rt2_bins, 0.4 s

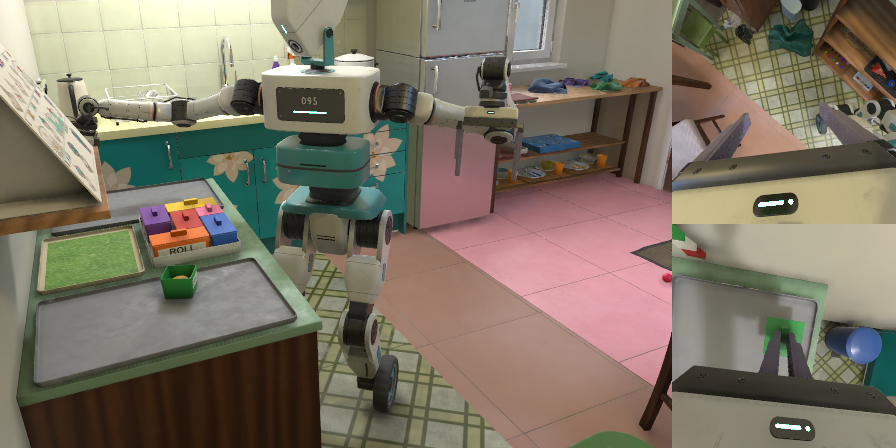R 196 -811 80, 17 -20 -96, -75 -67 0, 13. L 225 500 221, 26 0 -97, 0 -100 0, 128. Base. Camera 1669 563 675, -88 -28 -39, -30 95 -2

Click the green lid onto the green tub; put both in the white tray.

0 165 201 147 127 129 159 255 128 128 128 128 128 128 0 128 128 128
